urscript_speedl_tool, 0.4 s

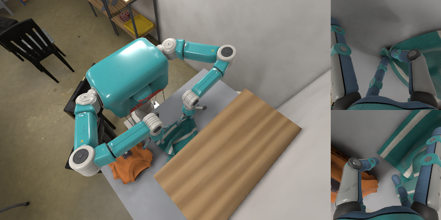R -99 844 231, -1 100 -1, 67 0 -75, 39, tips 0 -26 123, 92 0 112, 0 26 123, -93 0 111. L 83 935 396, 0 100 -2, 68 -1 -74, 9, tips 0 22 123, 92 0 112, 0 -1 126, -96 0 108. Base. Camera 949, -6 90 42, 100 7 0

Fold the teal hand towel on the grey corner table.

speedl(in_tool([0.000, 0.000, 0.000, 0.00, 0.00, 0.00]), a=5) # right
rq_move(175) # right
set_thumb([0.000, 0.000, 0.000]) # right
set_index([0.000, 0.000, 0.000]) # right
set_middle([0.000, 0.000, 0.000]) # right
set_ring([0.000, 0.000, 0.000]) # right
speedl(in_tool([0.000, 0.000, -0.003, 0.00, 0.00, 0.00]), a=5) # left
rq_move(255) # left
set_thumb([0.000, -0.077, -0.049]) # left
set_index([-0.021, 0.000, 0.019]) # left
set_middle([0.000, 0.089, -0.104]) # left
set_ring([0.018, 0.000, 0.015]) # left
set_base([0.000, 0.000, 0.000])
